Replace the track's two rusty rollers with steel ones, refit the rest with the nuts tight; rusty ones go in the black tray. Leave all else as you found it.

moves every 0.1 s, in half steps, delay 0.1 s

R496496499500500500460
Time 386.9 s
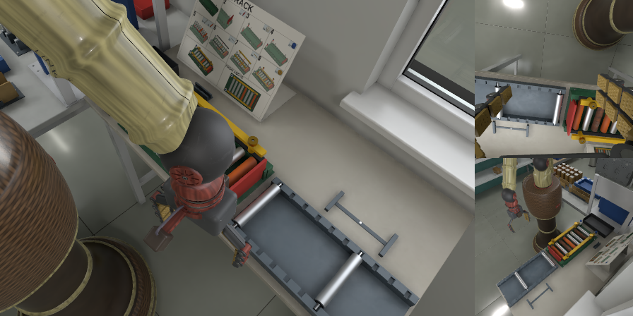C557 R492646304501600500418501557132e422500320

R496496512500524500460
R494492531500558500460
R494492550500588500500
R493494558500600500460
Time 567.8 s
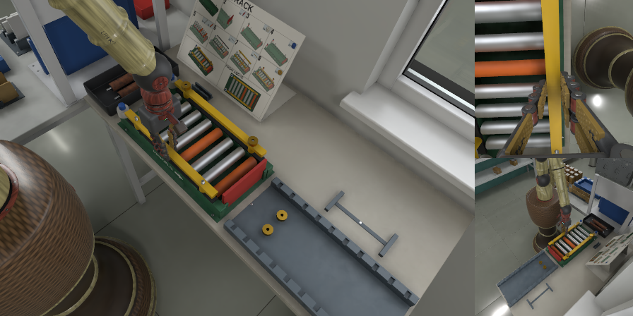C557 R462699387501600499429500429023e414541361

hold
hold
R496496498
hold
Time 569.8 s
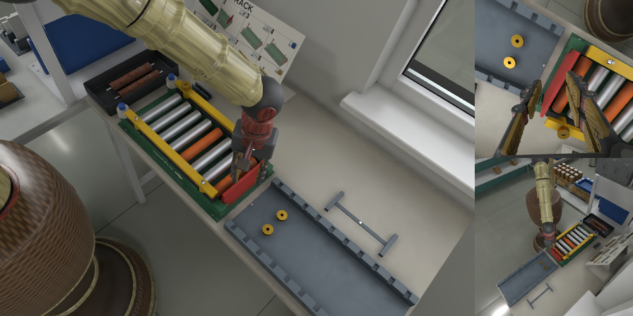C557 R521687358500600500407500537042e441551345

R593506454500554498500
R589522455500552498500
R569548463500542498500
R541576479498526498500
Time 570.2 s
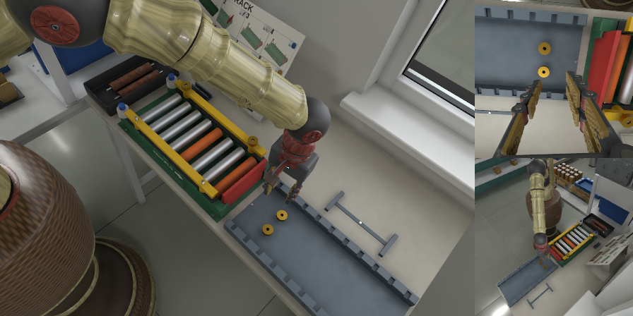C557 R538690350499600500424499565042e451560342

R513586492498510498500
R498572500
R494544501
R494520499
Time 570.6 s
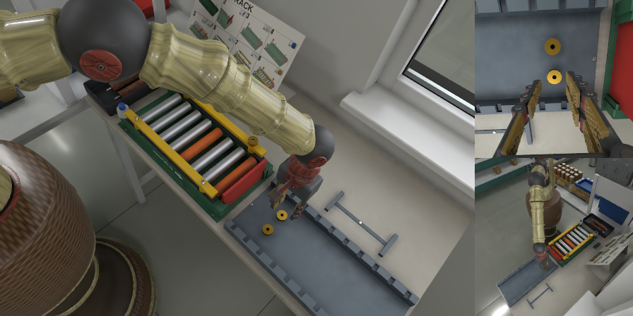C557 R542707348499600500429500571042e459573341

R496504499500500498500
hold
hold
hold
R498514500
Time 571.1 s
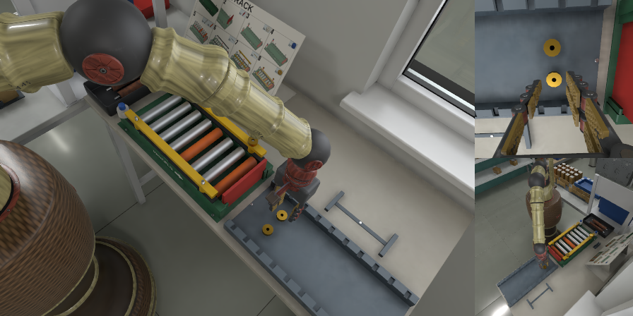C557 R542708348500600500430500571042e460574341

R498530500
R496538499
R498528500
R496514499
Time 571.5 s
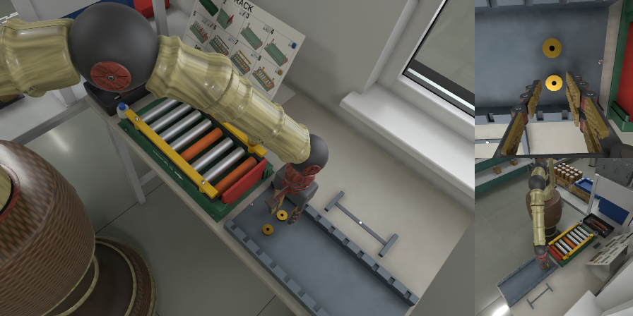C557 R542714348500600500429500571042e461577341

hold
hold
hold
R498496500502500500483
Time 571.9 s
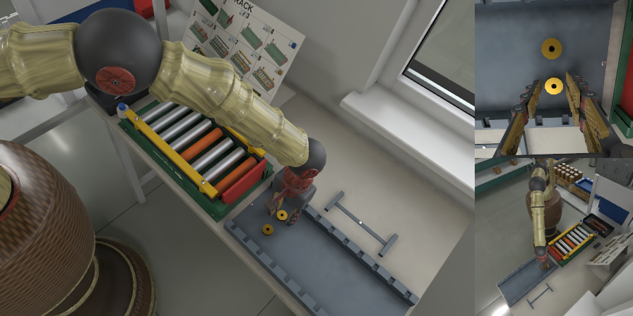C557 R542716348500600500429500571042e462578341

hold
hold
R496498499
hold
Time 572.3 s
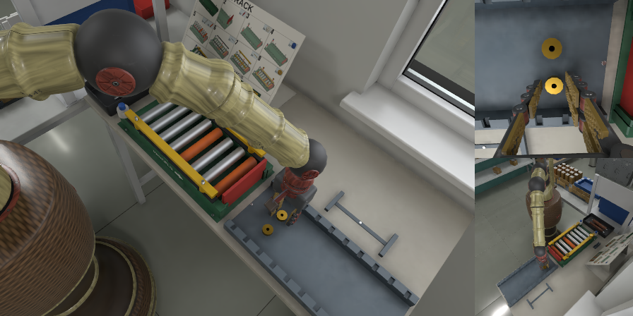C557 R542716348500600501429500571037e462579341

hold
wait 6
R496492499
R496472499
R498444500
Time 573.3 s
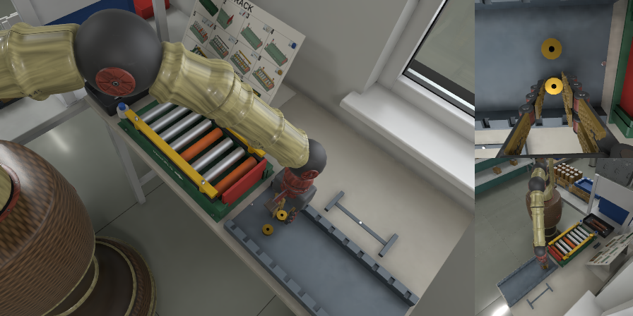C557 R542716348500600500429500571027e462578341

R500412500
R494396499500494500500
R479390503500474500500
R461398509500450500500
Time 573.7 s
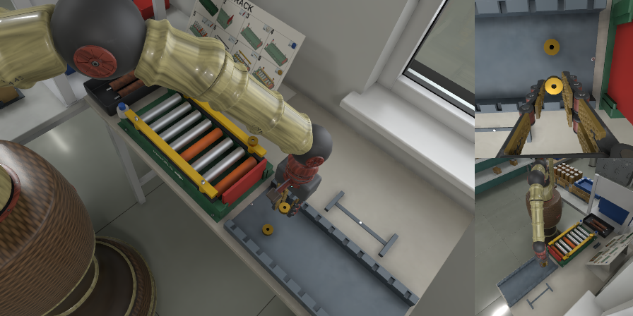C557 R541701348500600500429500570027e457569340

R435426516500424500500
R419456520500404502500
R411480521500396502500
R413490521500394502500
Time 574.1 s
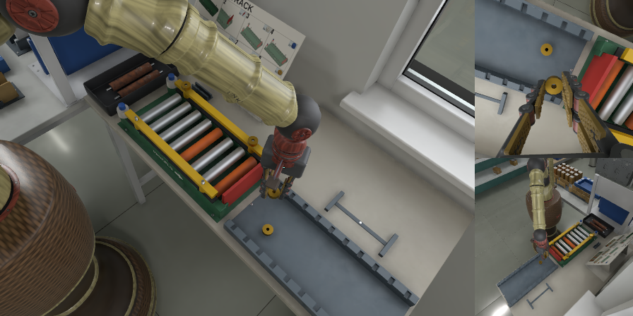C557 R530686351501600500404501527027e445554341

R413496521500394500500
R413496521502392500500
R411496521502392502500
R411496521500394502500
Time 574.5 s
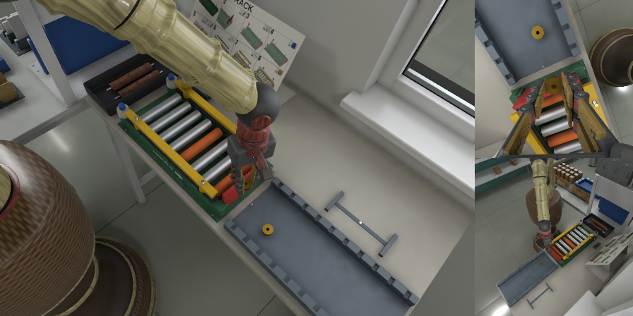C557 R512685356501600500412501453027e434546343

R413498521500394502500
R417500519500398500500
R434510514502418500500
R452518510502444502500
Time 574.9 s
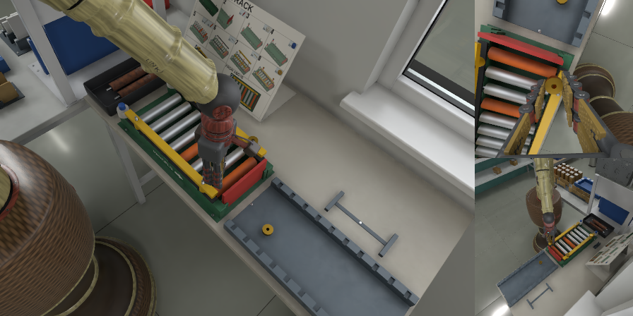C557 R494686360501600500468500405027e424540345

R475514505500470502500
R490506501
hold
hold
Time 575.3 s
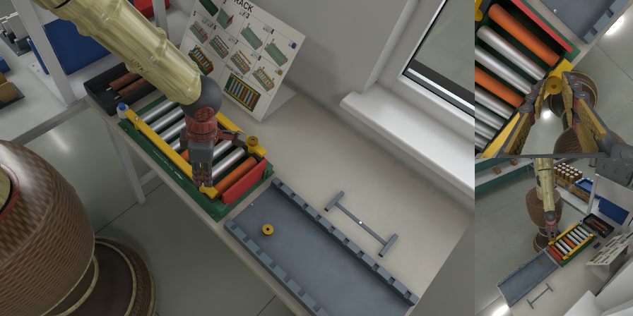C557 R488689361500600500495500400027e422540346

hold
R496498501500500500490
R494502501500500500490
R494502501500500500490
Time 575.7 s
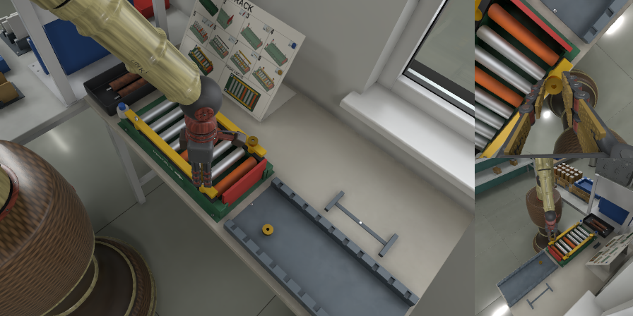C557 R488689362500600500495500400027e423540346

hold
R498496500
hold
hold
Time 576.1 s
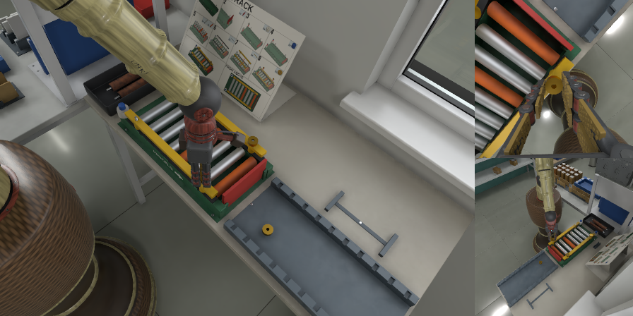C557 R488690362500600500495500400027e423540346

hold
R496500499
R496502498
R494506499
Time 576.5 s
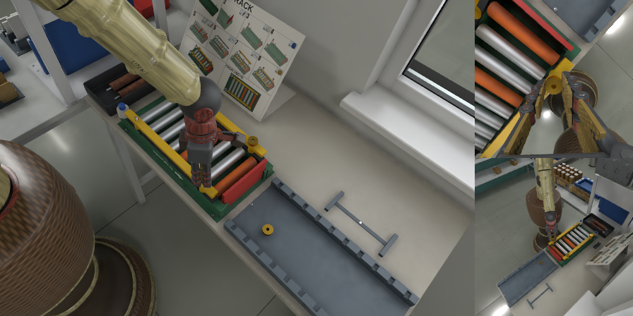C557 R488690362500600500495500400026e423540346

R494508499
R494510499
R498510500
hold
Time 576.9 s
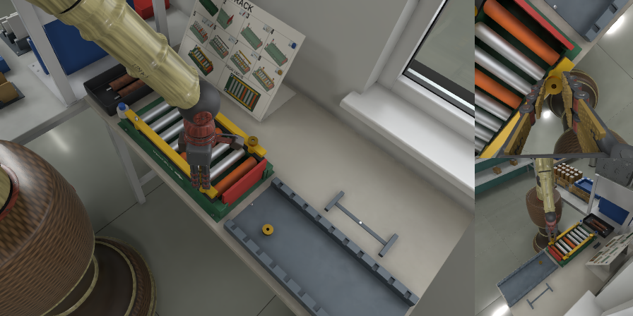C557 R487693362500600500495500400026e424542346

R498500500
hold
hold
R500500500
R500502500
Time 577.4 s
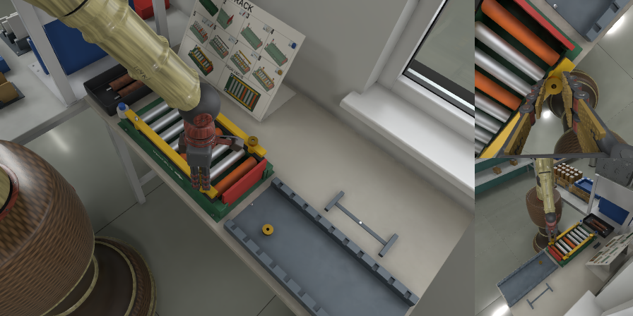C557 R487694362500600500495500400026e425542347

hold
hold
R500502500500550500500
R500502500500598500500
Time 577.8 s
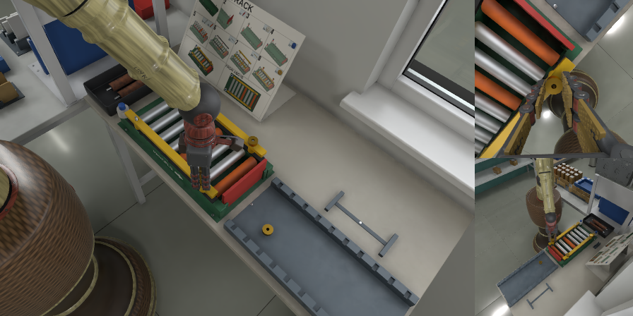C557 R487694362500600500492500400026e425542347

R500502500500622498500
R500502500500624500500
R500502498500626500500
R500502498498626500500
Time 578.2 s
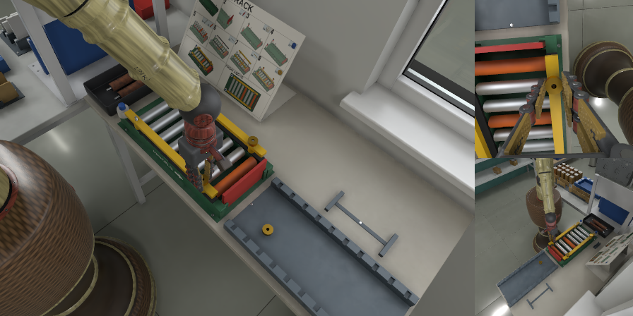C557 R487694362500600500420500440026e425542347

R500502498498624500500
R500502498498624500500
R500502498498626500500
R498502498498626500500
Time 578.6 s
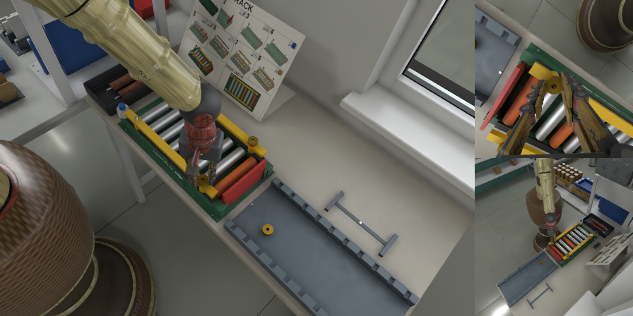C557 R488694362500600500403500525026e425542347

R498500498498624500500
R499500496500624500500
R498500498498624500500
R496500498498626500500
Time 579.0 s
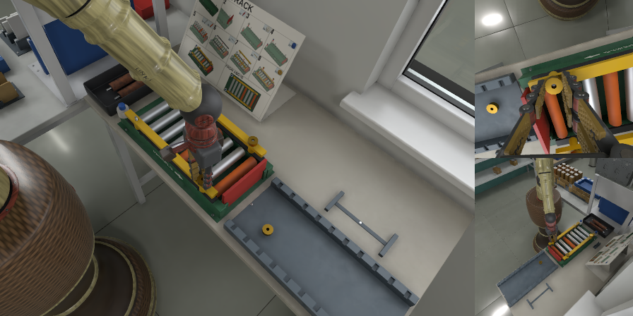C557 R488694362500600501458499591026e425542346

R496500498498626500500
R496500498498626500500
R496500498498624500500
R496500498498624500500
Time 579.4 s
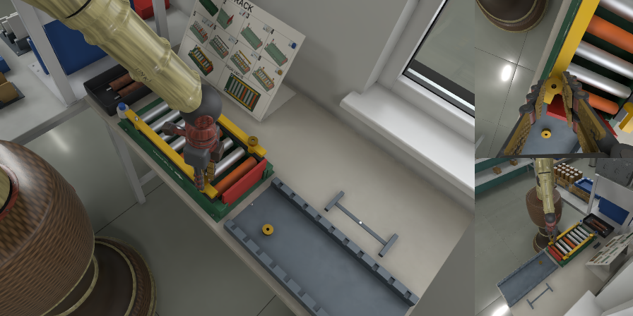C557 R488694361500600501553499585026e425542346

R496500499498624500500
R496500499498626500500
R496500499498626502500
R496500499498624502500
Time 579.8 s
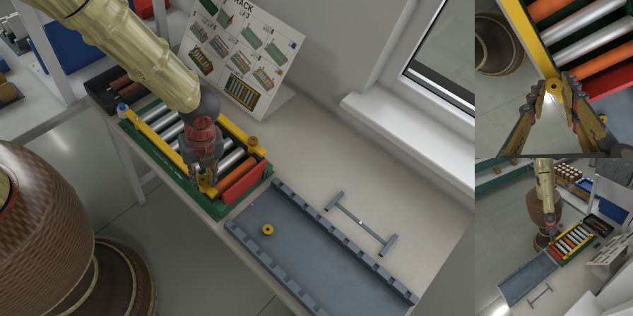C557 R488694361501600501597499523026e425542346

R496498499498624502500
R498498502498626502500
R498498502500626500500
R498498502500616500500
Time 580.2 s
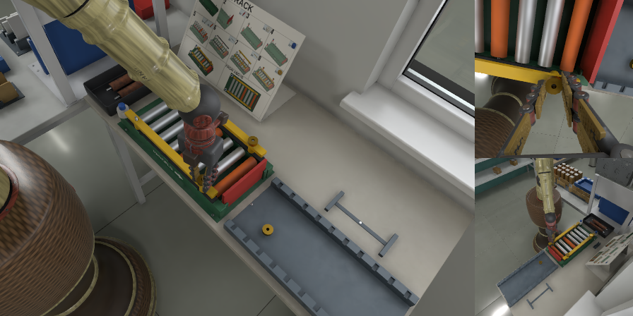C557 R487694361500600500572500431026e425542346

R498498500500576500500
hold
R500498500500506500500
hold
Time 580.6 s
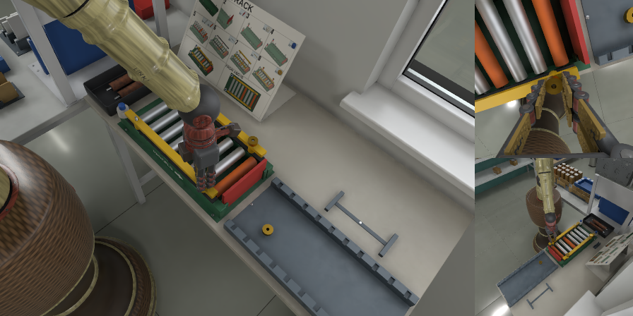C557 R487694361500600500546500411026e425542346

R500498500500500500511
hold
R500498500500498500500
R500498500500488500500
R500498500500472500500
R496498499500436500500
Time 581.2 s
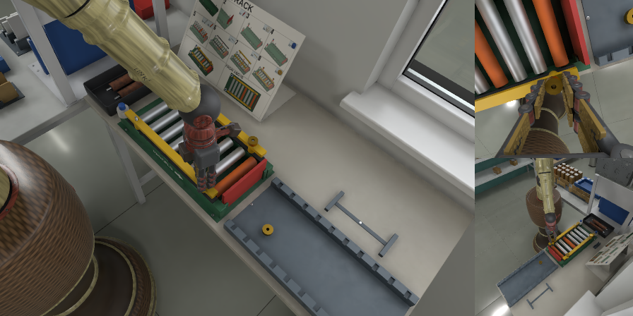C557 R488694361500600500549500413031e425542347

R494496499500400500500
R496494499502382500500
R498494500502380500500
R498496498502378500500
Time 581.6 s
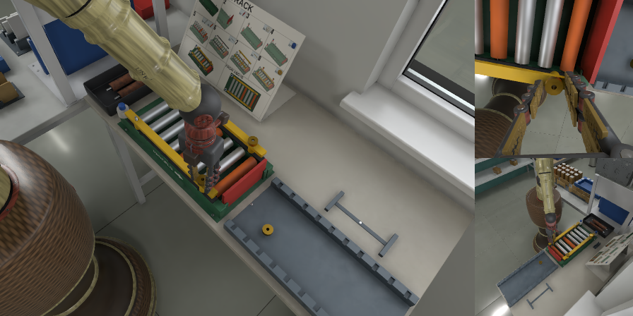C557 R487694361500600500590500457037e425542347

R498496500500378500500
R498496500500378500500
R496496499502378500500
R496496499502378500500
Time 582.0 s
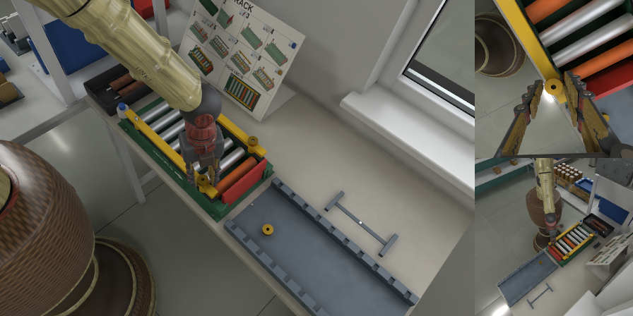C557 R488694361500600500591500542037e425542347

R498496498502378500500
R498496500502378498500
R498496500502378498500
R496496499500378500500
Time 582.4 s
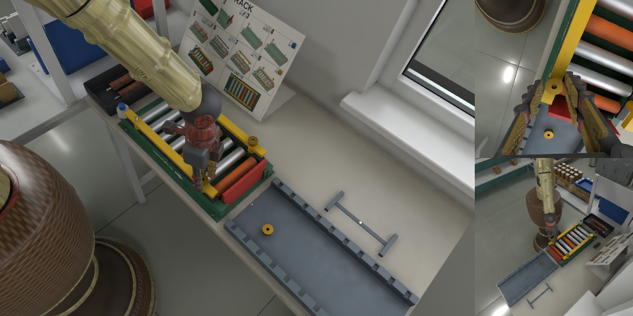C557 R488694361500600501526500596038e425542346

R496496498500378500500
R498496500500378500500
R498496500500378500500
R498496500500378500500
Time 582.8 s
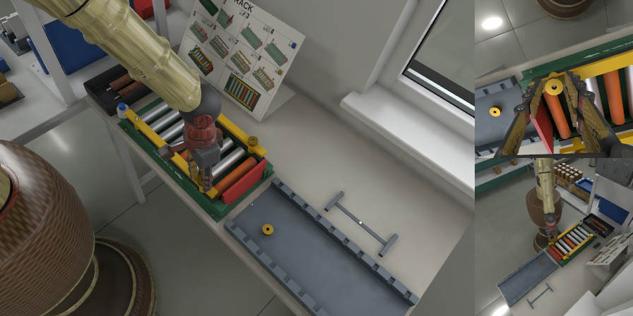C557 R488694361500600500434500575037e425542347

R498496500502380500500
R498496500502380500500
R496496499502378498500
R496496499502378498500
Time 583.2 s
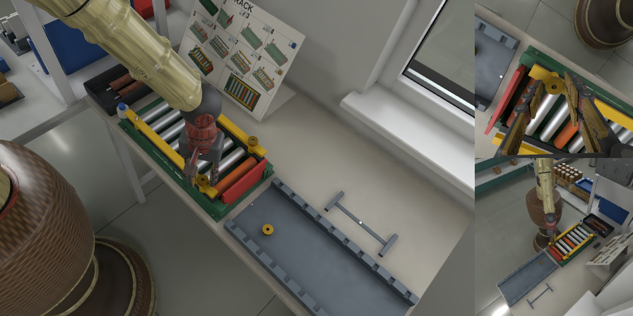C557 R488694361499600500400499509037e425542346

R496496499500378500500
R498496500500378500500
R498496500500378500500
R498496500502378500500
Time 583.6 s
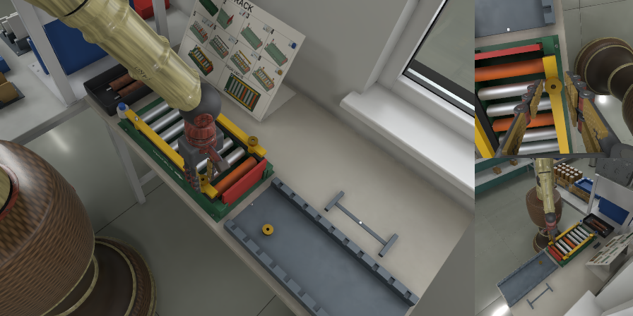C557 R487693361500600500437500422037e425542347

R498496500502386500500
R498496500502428498500
R498496500500472498500
hold
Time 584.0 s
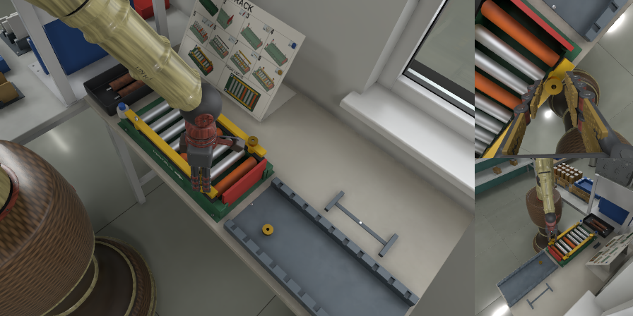C557 R488693361500600500496500400037e425542346

R496496499500500500500
hold
hold
R498496498500502500485
R498496500500504500500
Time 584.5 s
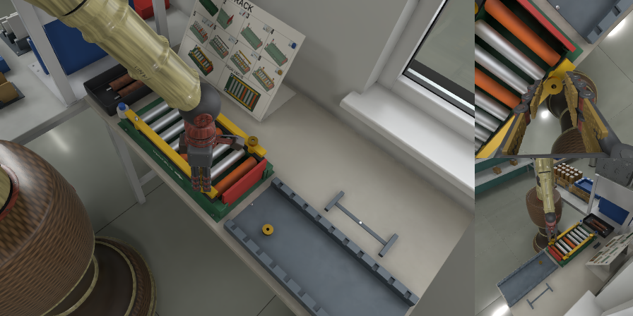C557 R487693361500600500498500400038e425542346

R498498500500512500500
R496498499500526500500
R496496499500564500500
R498496498498600500500
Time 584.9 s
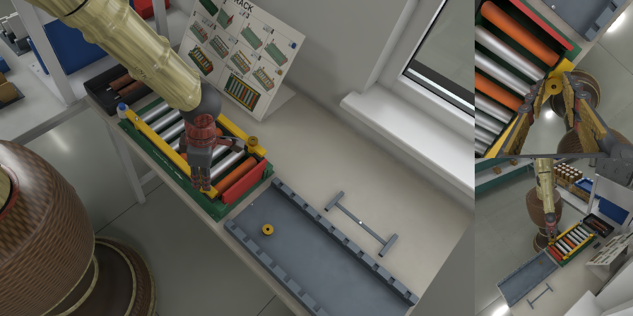C557 R487693362500600500488500401028e425542346

R498496498498618500500
R496496498498620500492
R496496498500622500500
R496496499498622500500
